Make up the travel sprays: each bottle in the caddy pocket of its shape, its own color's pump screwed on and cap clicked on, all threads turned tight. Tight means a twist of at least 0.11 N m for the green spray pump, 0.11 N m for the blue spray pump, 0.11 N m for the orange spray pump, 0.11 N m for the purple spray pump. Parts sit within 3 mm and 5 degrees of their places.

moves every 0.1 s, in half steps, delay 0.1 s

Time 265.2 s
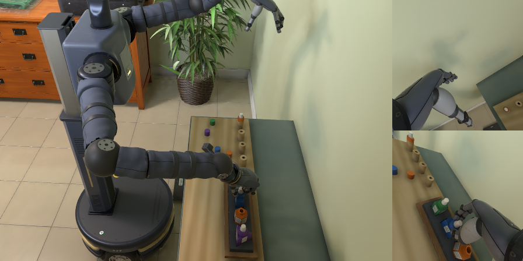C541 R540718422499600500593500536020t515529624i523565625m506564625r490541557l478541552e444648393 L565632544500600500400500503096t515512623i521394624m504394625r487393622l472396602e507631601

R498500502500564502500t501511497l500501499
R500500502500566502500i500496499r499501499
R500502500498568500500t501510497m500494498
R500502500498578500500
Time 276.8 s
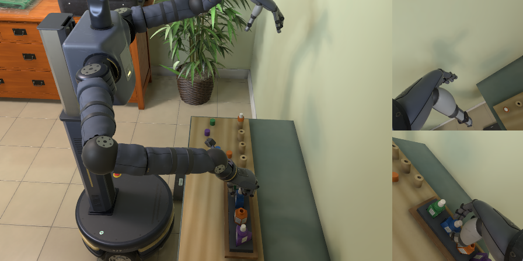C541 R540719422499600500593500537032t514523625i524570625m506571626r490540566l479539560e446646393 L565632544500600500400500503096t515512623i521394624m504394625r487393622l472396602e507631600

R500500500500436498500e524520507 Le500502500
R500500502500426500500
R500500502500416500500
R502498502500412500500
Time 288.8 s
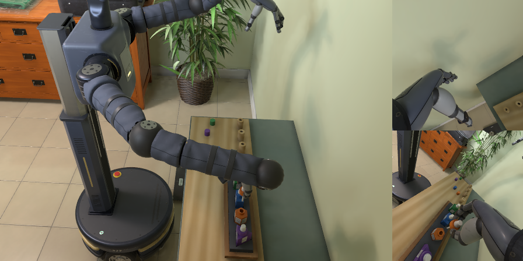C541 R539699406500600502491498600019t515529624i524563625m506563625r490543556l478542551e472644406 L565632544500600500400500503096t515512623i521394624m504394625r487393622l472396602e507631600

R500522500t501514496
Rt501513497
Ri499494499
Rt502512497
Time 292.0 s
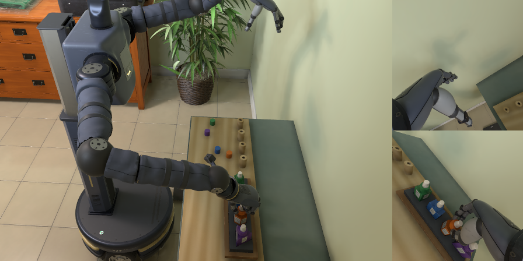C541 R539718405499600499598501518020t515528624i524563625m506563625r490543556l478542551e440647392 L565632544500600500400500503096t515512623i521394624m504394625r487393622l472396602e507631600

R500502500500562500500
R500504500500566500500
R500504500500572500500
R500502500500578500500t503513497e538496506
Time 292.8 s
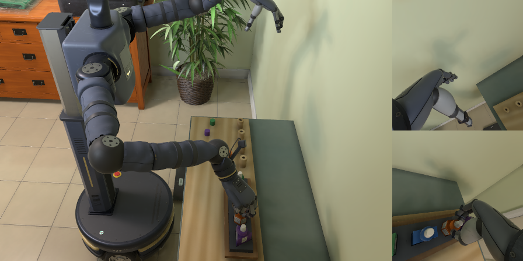C541 R539718405500600500560500420020t514529624i524563625m506563625r490543556l478542551e454646396 L565632544500600500400500503096t515512623i521394624m504394625r487393622l472396602e507631601

R502502500500586502500t503511497
R500502500500588502500e574504537
R500504500500588502500
R500502500500586502500
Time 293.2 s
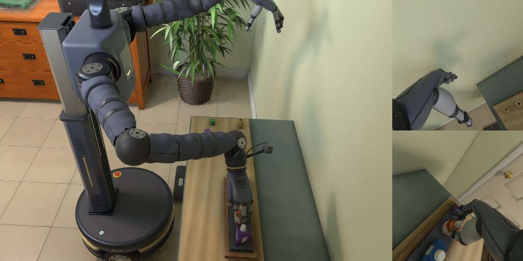C541 R539718405501600500498500400020t514528624i524563625m506563625r490543556l478542551e469647403 L565632544500600500400500503096t515512623i521394624m504394625r487393622l472396602e507631601

R500502500501586504500e561510544
R500504500501588504500t504513497
R500502502500584502500
R500502502500570502500
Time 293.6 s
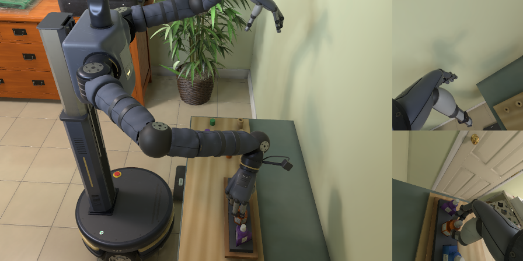C541 R539718405500600500445500417020t515528624i524563625m506563624r490543556l478542551e478649410 L565632544500600500400500503096t515512623i521394624m504394625r487393622l472396602e507631601

R500502502502554502500t503510498i499495499m500496499
R500502502502532502500t500503500i500498500m500498500
R500502500500514502500t499499500i500501500m500501500
R500504500500506500500t500498500i500502500m500502500
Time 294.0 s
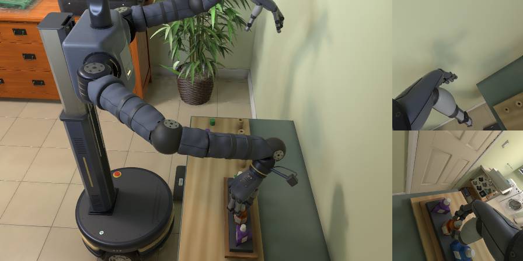C541 R539718405500600500416500446021t515528624i524564625m506563625r490543556l478542551e484652417 L565632544500600500400500503096t515512623i521394624m504394625r487393622l472396602e507631601

R498504502502502500500t500497500i500503500m500503500
Rt500496500i500504500m500504500
hold
Ri500503500m500503500r500499504l500499503
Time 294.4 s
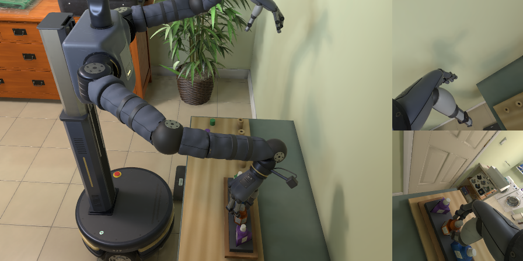C541 R539719405500600500415500448028t514524624i524568625m506567625r490543556l478542551e484652417 L565632544500600500400500503096t515512623i521394624m504394625r487393622l472396602e507631601

Rt501499500m500502500
R500498502m501502500r500498507l501498506
Ri500501500l500499503
Rr500501503l500500503
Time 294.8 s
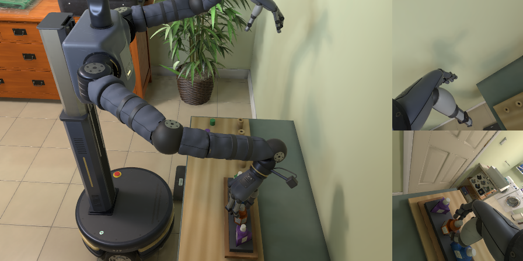C541 R539718405500600500415500448032t515523624i524570625m506570625r490541562l478540556e484652417 L565632544500600500400500503096t515512623i521394624m504394625r487393622l472396602e507631601

Rr500500502l500500502
Rr500500502
hold
R500498500500492500500r500499501l500500501
R500496500498476500500r500499501
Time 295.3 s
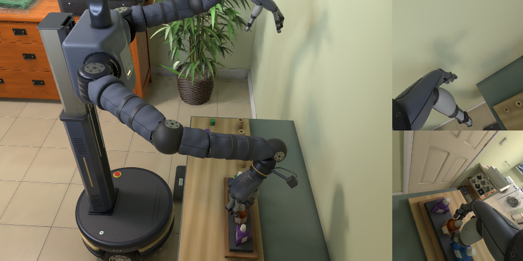C541 R539718405500600500415500447033t515523624i524571625m507570625r490541565l478540558e484652416 L565632544500600500400500503096t515512623i521394624m504394625r487393622l472396602e507631601

R500494498498454500500e483482479
R500496500500434500500l501499501
R498498500500422500500
R498500500500416500500
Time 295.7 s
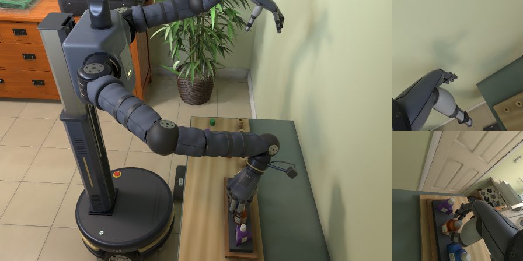C541 R540718405500600500443500418033t515523624i524571625m507570625r490540566l479539559e477648410 L565632544500600500400500503096t515512623i521394624m504394625r487393622l472396602e507631601

R498500500500416500500e448484458
R498500500500416500500
R498500500500416500500
R500500500500416500500
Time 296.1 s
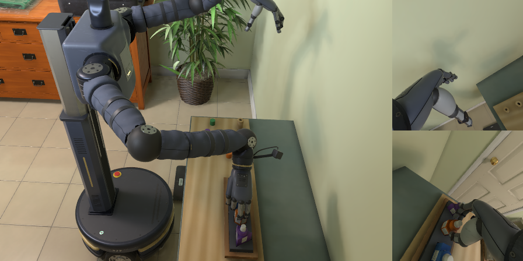C541 R539718405500600499504499400033t515523624i524571625m507570625r490540566l479539560e465646401 L565632544500600500400500503096t515512623i521394624m504394625r487393622l472396602e507631601

R500498500502416500500e432492468 Le500498500
R498498498502416500500
R498500498500416500500
R500500500500416500500
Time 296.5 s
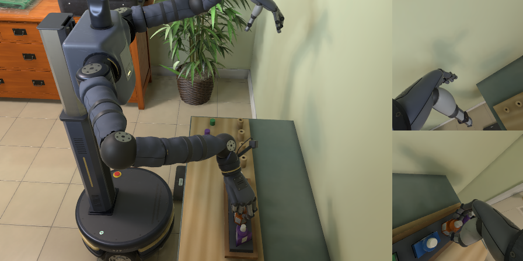C541 R539718405499600500564500423033t515523624i524571625m507570625r490540566l479539560e450646394 L565632544500600500400500503096t515512623i521394624m504394625r487393622l472396602e507631601

R500500498500418500500
R500500498502422500500
R500500498502426500500
R500500498502434500500
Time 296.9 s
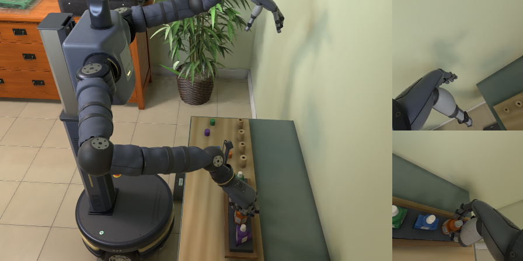C541 R539718405499600500597501475033t515523624i524571625m507570625r490540566l479539560e440647392 L565632544500600500400500503096t515512623i521394624m504394625r487393622l472396602e507631601

R500500498500438500500
R502500498500440500500
R502500498500440500500
R500500500500438500500
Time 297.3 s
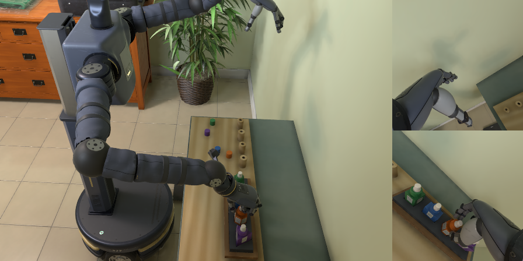C541 R539718405499600500598501521033t515523624i524571625m507570625r490540566l479539560e441647392 L565632544500600500400500503096t515512623i521394624m504394625r487393622l472396602e507631601

R500498500500432500500
R500498502500424500500
R500500502502418500500
R502500502502416500500
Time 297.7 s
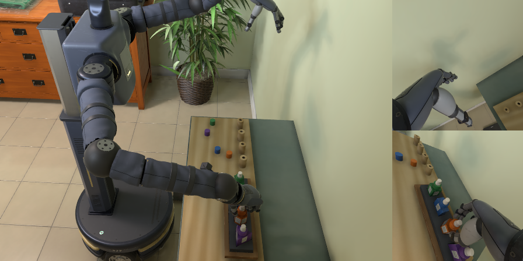C541 R539718404499600499573501568033t515523624i524571625m507570625r490540566l479539560e450650395 L565632544500600500400500503096t515512623i521394624m504394625r487393622l472396602e507631601

R502500502500414500500e581512535
R500500502500416500500t500501500
R500498500500428500500t500505500i500495500m500496500
R500500500498446500500
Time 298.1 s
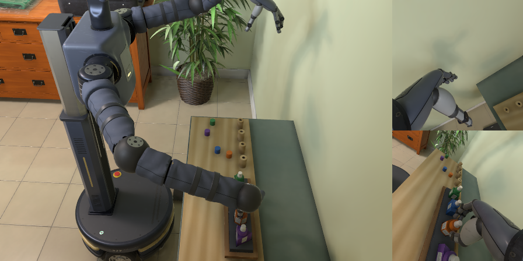C541 R540718405500600501518499598032t515523624i524570625m507570625r490540566l479539560e468653403 L565632544500600500400500503096t515512623i521394624m504394625r487393622l472396602e507631600

R500500500498468500500t500505500i500495500m500496500
Rt500501500i499500500m499500500
Rt501510498i499495499m500496499r500500499l500500499
Rt502521493i498490497m499491497r500500497l500500497
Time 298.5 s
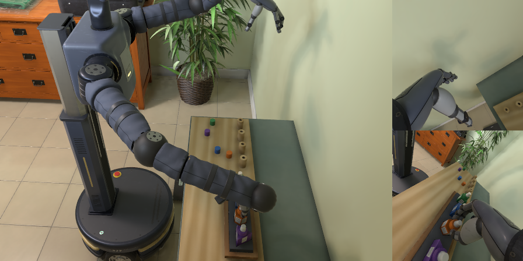C541 R540718405500600500498500600024t515528624i524566625m506567625r490540566l479539560e473654407 L565632544500600500400500503096t515512623i521394624m504394625r487393622l472396602e507631600

Rt501515496i499492498m500493498l501500497
Rt501514496i499492498m500494498r500500497
R498498500t501513496r500500497l501501497
R498498500500504500500t501512496i499493498m500495498
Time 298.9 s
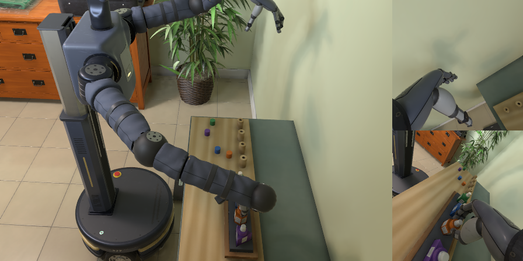C541 R539718405500600500499500600020t516531624i524565625m506565625r490540563l479539557e473654406 L565632544500600500400500503096t515512623i521394624m504394625r487393622l472396602e507631600

R500500498500516500500t501510497m500496498r500500497l500500498
R500500500500534500500t500509497i499494498r500500497l500500498e462490476
R498500500500558500500l500500498
R498498498500574498500t501510497m500497499r500501498l500501498
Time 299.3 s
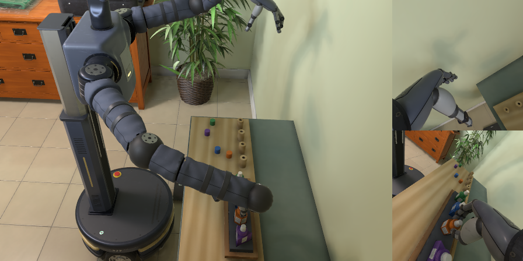C541 R539718405499600500518501598020t515530624i524565625m506565624r490540559l479540553e465652401 L565632544500600500400500503096t515512623i521394624m504394625r487393622l472396602e507631601

R498498498500582498500t502513497m500496499
R500498500500584500500t503516495i499492498m500494498r500501499l500501499e423480468
R500498500500582500500t503519494i499491497m499492497r499501499l500501499
R498500502500580498500t503515496i499492498m499493498
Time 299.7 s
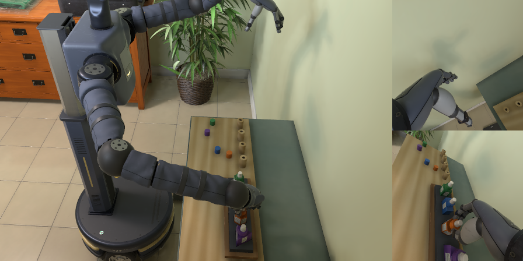C541 R539718404499600500572501570020t514530624i524565625m507565624r491541557l479541552e448649394 L565632543500600500400500503096t515512623i521394624m504394625r487393622l472396602e507631601

R498500502500572498500t503511497i499494498m500495498r500501499l500501499
R500498500500566500500r500501499
R500500500500564500500
R500500502500562500500t502510497i499494499m500496499r500502499
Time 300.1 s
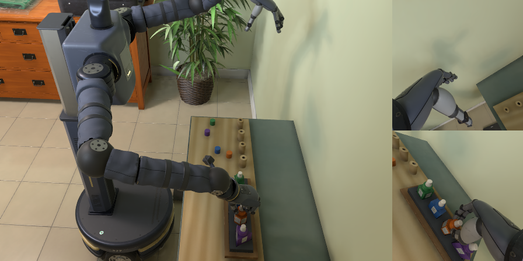C541 R539718404499600499597501523020t515530624i524565625m506565624r490542556l478542551e440647392 L565632544500600500400500503096t515512623i521394624m504394625r487393622l472396602e507631601

R500500502500562500500t502511497
R500500502500566500500t502512497
R500500500500572500500t502513496i498493498m499494498
R502500500500578500500t502515495i498492497m499493497
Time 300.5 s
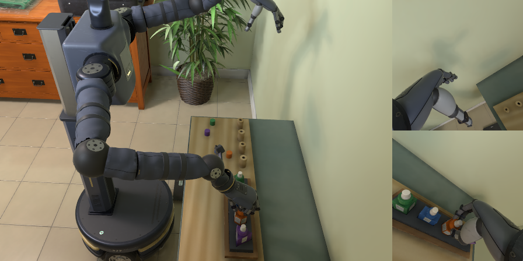C541 R539718405499600500597501475020t515530624i524565625m506565625r490543556l478542551e441647392 L565632544500600500400500503096t515512623i521394624m504394625r487393622l472396602e507631601

R502500500498582500500t502516495i498490497m500492497
R502498500498584500500m500493498
R500500500500586500500t503517495m500492498
R500500500500586500500e571500525
